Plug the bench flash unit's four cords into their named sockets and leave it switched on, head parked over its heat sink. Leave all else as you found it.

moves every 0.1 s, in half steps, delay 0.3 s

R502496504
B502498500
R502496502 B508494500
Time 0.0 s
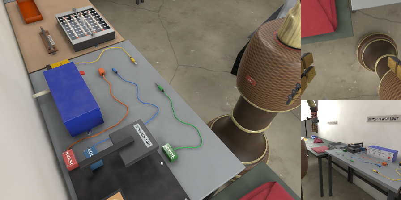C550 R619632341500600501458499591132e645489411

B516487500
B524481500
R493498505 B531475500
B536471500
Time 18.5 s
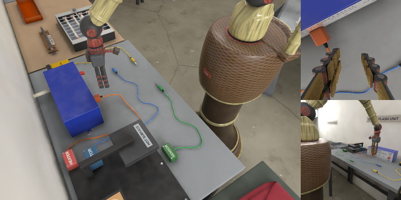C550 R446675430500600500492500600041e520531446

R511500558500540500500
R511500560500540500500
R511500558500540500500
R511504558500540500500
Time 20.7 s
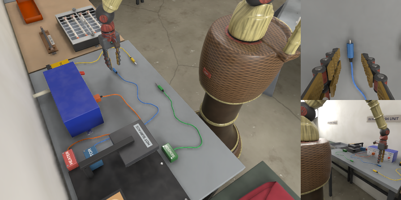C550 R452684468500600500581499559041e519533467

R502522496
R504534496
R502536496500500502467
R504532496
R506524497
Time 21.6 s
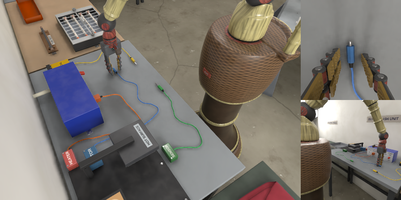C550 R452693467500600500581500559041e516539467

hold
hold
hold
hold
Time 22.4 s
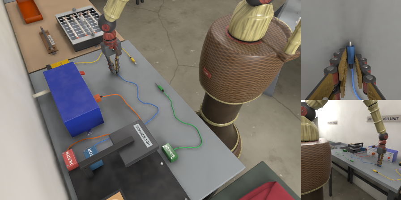C550 R452694467500600500581500559015e516539467

R493456487500458500500
R488458484500458500500
R484464478500458500500
R481468476500458500500
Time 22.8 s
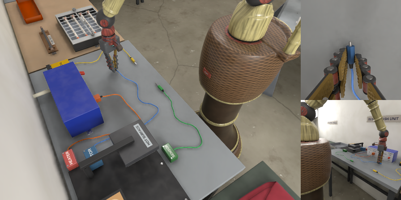C550 R451687466500600500569500573015e518535466

R479476471500458500500
R478482467500458500500
R476490465500458500500
R474494467500458500500
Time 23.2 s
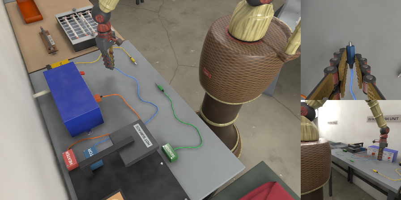C550 R447679462500600500541500591015e519532463

R474496467500458502500
R476500467500458502500
R474498467500458502500
R474500467500458500500
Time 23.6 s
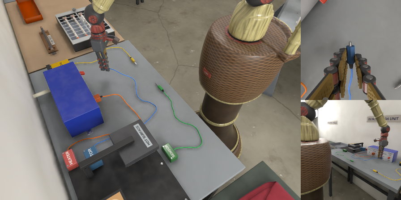C550 R442678455501600500513500599015e517535460

R472502467500458502500
R473506469500458502500
R473508473500458502500
R471508474500458500500
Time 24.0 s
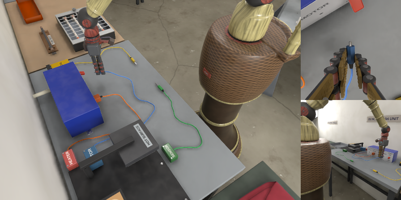C550 R437679449500600500487500599015e515538457

R474510479502466500500
R480512482502474502500
R489506489500486502500
hold
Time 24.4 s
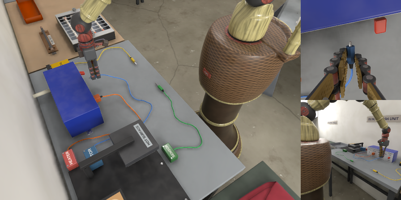C550 R429681443500600499456501590015e511545453

hold
hold
R504496500
R500496498
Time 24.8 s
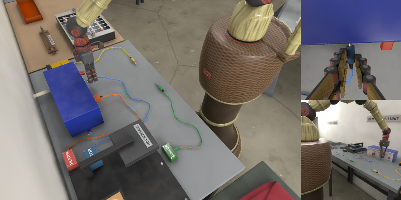C550 R427683441500600500448500586015e510547453

R496496496
R493494493
R493494493
R493494493
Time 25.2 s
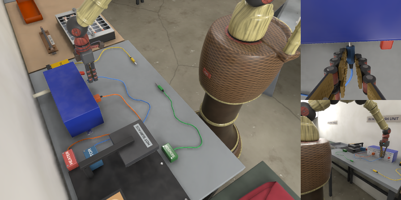C550 R427683441500600500448500586015e510548453

R495498493
R493498493
R489496491
R489494491
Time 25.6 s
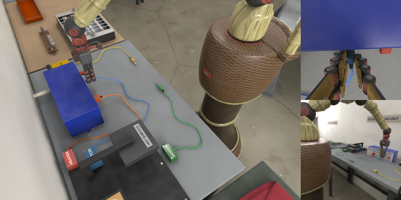C550 R425683440500600500448500586015e509549452

hold
hold
hold
R489492491
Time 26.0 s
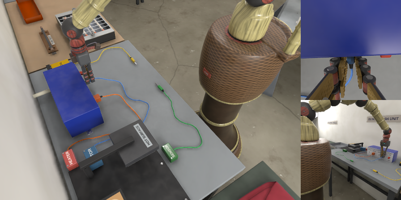C550 R424683439501600500449500586015e508551451

R483492488
R480492486
R482492486
R480490486
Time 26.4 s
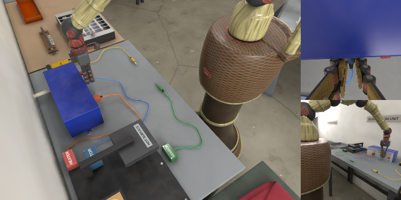C550 R423683439501600500449500586015e508553451

R480490486
R482490486
hold
hold
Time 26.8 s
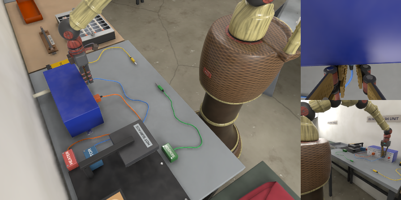C550 R422683438501600500448500586015e507555450

R489490491
R495492495
R502492498
R508492501500500502511
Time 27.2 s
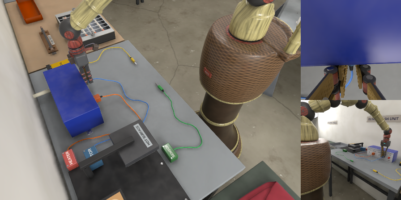C550 R422683438501600500448500586015e507555450

R508492501
R506492499
hold
hold
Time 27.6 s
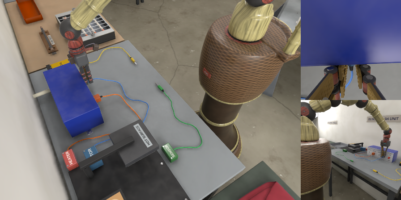C550 R422683438500600500448500586014e507553451

hold
hold
hold
R510482503500500500514
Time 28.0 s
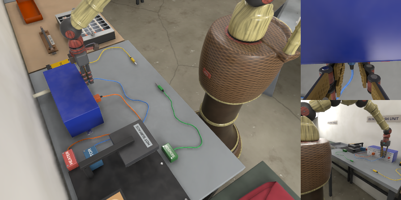C550 R422683438500600500448500586026e508552451

R519468508500502500500
R537454512500510500500
R555454510500522500500
R576464505500532500500
R591480497500540500500
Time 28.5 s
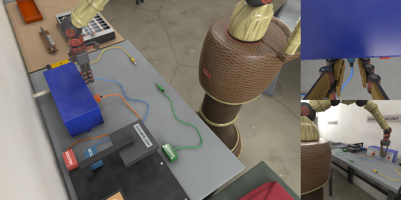C550 R423681439500600500449500586026e509549451

R600494491500542498500
R600498489500542498500
R602500490500542498500
R602500492500542500500
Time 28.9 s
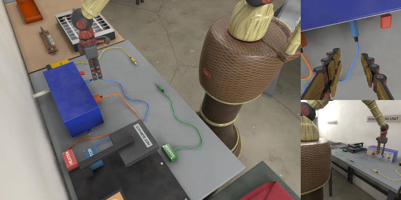C550 R439674440499600500470500595040e519532452

R604500492498542500500
R602500492498542498500
R602498492498542498500
R600498491500542498500
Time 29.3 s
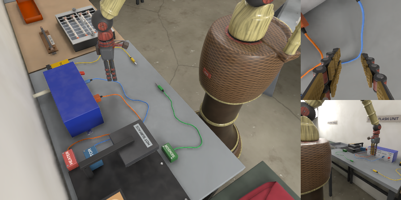C550 R456675438499600500495500600040e526525451

R602500492500542498500
R602500492500540498500
R602502492498540498500
R600506491498542498500
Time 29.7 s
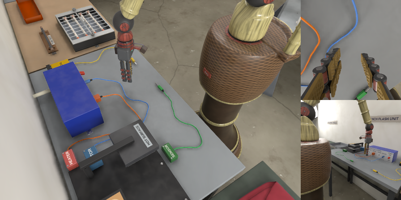C550 R479675437499600500528500596040e536516449

R591514493500542498500
R581520493500542500500
R567526496500542500500
R555526496498542500500
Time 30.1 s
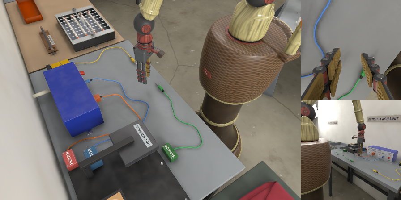C550 R499676435500600500554500584040e544512447

R542522499498542498500
R532516500498540498500
R518510500500526500500
R508502501500510500500
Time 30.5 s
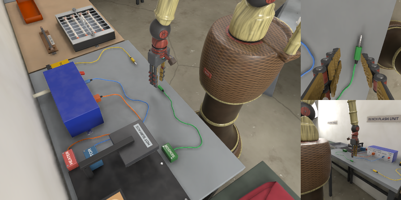C550 R512682433499600500576500565040e545513444

hold
hold
hold
hold
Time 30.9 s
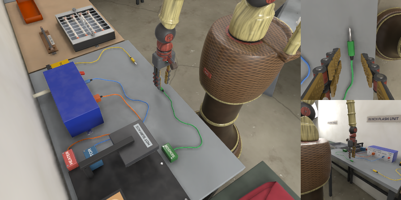C550 R515684433500600500585500552040e545514444

hold
R500498504
hold
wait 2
R502510502500498500500
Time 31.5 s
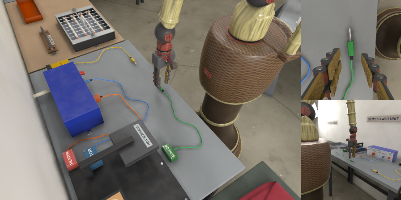C550 R515684434500600500585500553040e544514444

R502522502500496500500
R502534502500496500500
R502536502500496502469
R504532502
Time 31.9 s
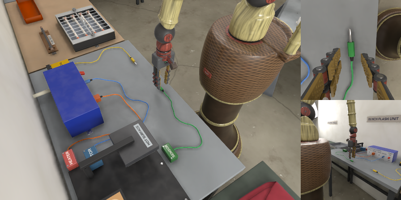C550 R515685434500600500585500553040e544515444

R504524502
Re467512492
R502502502
hold
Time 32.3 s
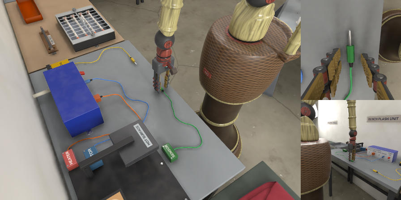C550 R515693434500600500583500555035e539521442

hold
hold
R500482500500492500492
R496464498500484500492
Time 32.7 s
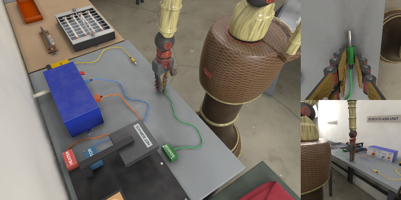C550 R515693434500600500583500555015e537522441

R489446495500472500500
R483438492500466498500
R468440484500460500500
R458452477500460500500
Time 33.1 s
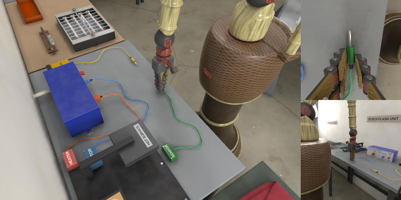C550 R514688433499600500577500563015e540517442

R449470470500460500500
R441482467500460500500
R439492467500460500500
R437496467500460500500
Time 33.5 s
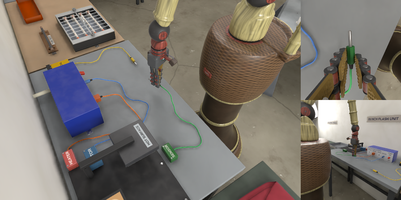C550 R506678429500600500557500582015e544512442

R439498467500460500500
R441498467500460502500
R441496467498460502500
R441498469498460502500
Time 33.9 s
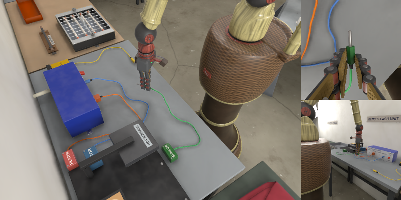C550 R493678422501600501532499595015e539516439

R439498467500460502500
R439498467500460502500
R439498467500460502500
R439498467500460500500
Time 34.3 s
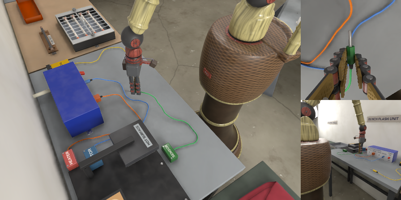C550 R481678415500600500505500600015e534520436

R441502469500460500500
R441504469500460502500
R447510472500460502500
R455512475500462502500
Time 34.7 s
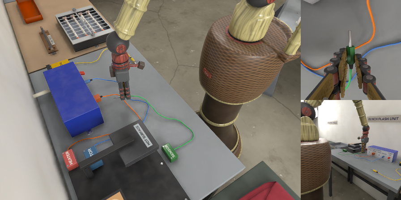C550 R469679407500600500477500597015e529527432

R466512480500468502500
R475510487498476502500
R487504494
hold
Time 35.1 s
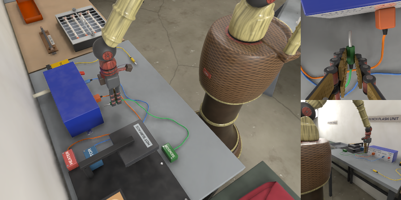C550 R460682402500600501455500589015e525532430

hold
R502496502500500500500
hold
R500496500
